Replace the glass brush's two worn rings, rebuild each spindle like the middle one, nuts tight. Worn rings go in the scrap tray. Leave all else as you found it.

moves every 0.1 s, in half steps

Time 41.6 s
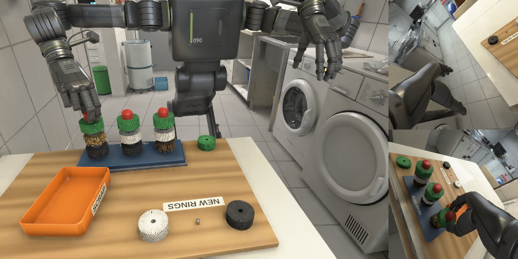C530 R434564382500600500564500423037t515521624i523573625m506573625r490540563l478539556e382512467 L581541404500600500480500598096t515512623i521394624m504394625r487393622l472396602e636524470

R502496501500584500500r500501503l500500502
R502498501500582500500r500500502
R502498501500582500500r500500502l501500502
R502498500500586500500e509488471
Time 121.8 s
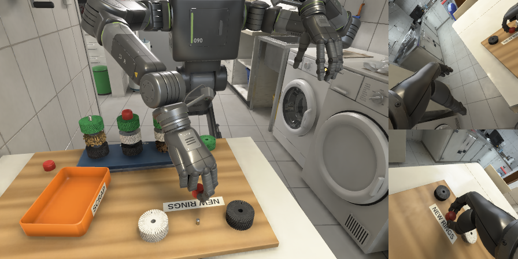C530 R505590339500600501557501418020t514529624i524563625m507564625r490543556l478542551e444511414 L581541404500600500480500598096t515512623i521394624m504394625r487393622l472396602e636524470

R500550500
R499530502
R499512502
Rt503515496
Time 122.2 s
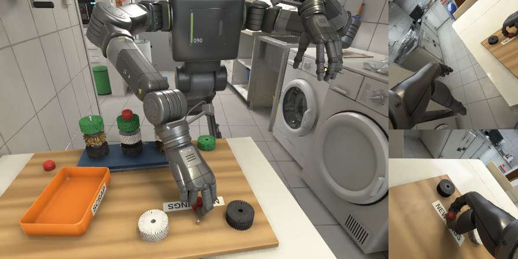C530 R505597339500600501556501417020t514529624i524563625m507564625r490543556l478542551e446516413 L581541404500600500480500598096t515512623i521394624m504394625r487393622l472396602e636524470

hold
hold
Rt501508498i499496499m500496499
R499496502t499500500i500499500m500501500
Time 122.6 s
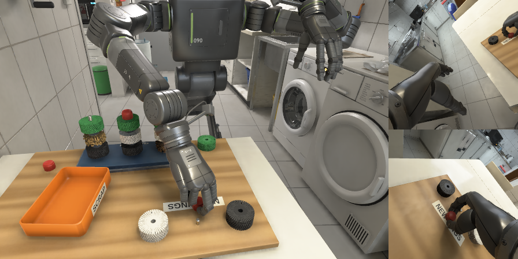C530 R505598339500600501556501417021t514528624i524564625m507564625r490543556l478542551e446516413 L581541404500600500480500598096t515512623i521394624m504394625r487393622l472396602e636524470

R499494502t500499500i500501500
R499488502t500499500i500502500m500502500
R500470502t500499500i500502500m500502500
R499448504t500498500i500503500m500503500e490464502
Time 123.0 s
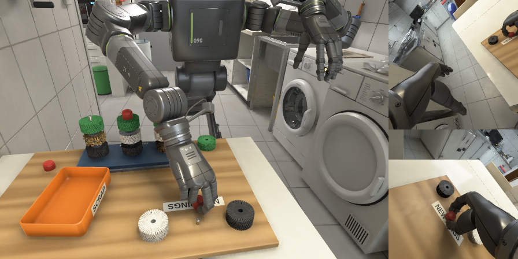C530 R505595339500600500556501417025t514526625i524566626m507566625r490543556l478542551e445514414 L581541404500600500480500598096t515512623i521394624m504394625r487393622l472396602e636524470

R492426517500502498500t500492500i500508500m500508500r500499502l500499503
R483418531500508498500t501493500i500508500r500498506e452444514
R478432543500524494500l501498506e439456521
R475454548499540488500m500502500e439474521
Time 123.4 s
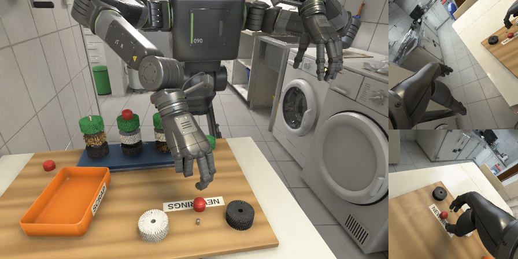C530 R502580344502600500550499413040t514519625i524574626m507574625r490541561l478540555e436503416 L581541404500600500480500598096t515512623i521394624m504394625r487393622l472396602e636524470

R475466550500550485500r500500502l500500503e439496521
R469462564500558484500r500500502l500500502e431504528
R460452578499564482500r500500502l500500502e426498535
R456444589497568480500r500500502e433486537
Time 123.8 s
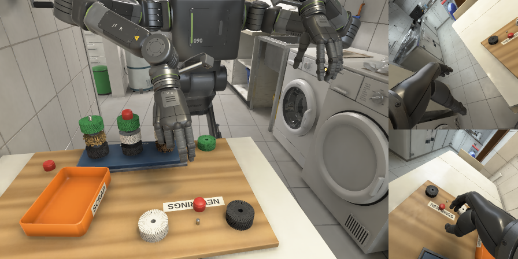C530 R496572357513599496511494401041t515519625i524574626m507575625r490541564l478539558e421502423 L581541404500600500480500598096t515512623i521394624m504394625r487393622l472396602e636524470

R456448594499570482500r500500502
R457450593499570482500
R457450591501570481500
R458452589501568481500e482480517 Le500498500
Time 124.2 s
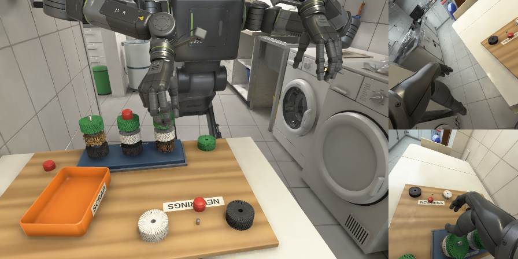C530 R487561375523596485461495408041t515519625i524574626m507575625r490541566l478539559e412500429 L581541404500600500480500598096t515512623i521394624m504394625r487393622l472396602e636524470

R460456586502566483500e491476513
R471480565501548489500
R483506537503526495500
R494514516
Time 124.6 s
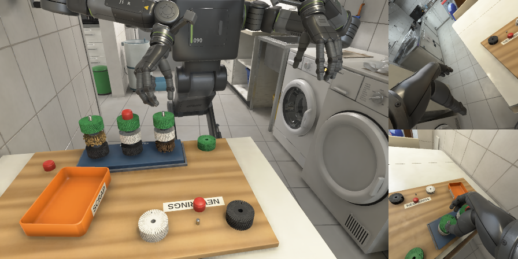C530 R481556388525594476432499427041t515519625i524574626m507575625r490541566l478539559e410498431 L581541404500600500480500598096t515512623i521394624m504394625r487393622l472396602e636524470

R498506507502502500500
hold
hold
R500498502
